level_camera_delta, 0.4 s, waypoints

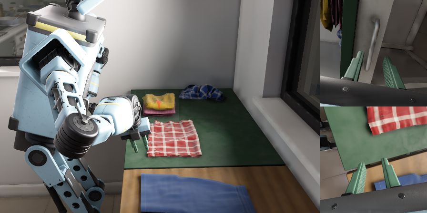R -72 652 1174, 22 95 23, 97 -23 3, 31. L -237 793 1825, 97 24 5, -25 97 0, 38. Base. Camera 1533, 0 38 93, 100 0 0

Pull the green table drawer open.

R500499500500500500500 L553505508500500491496
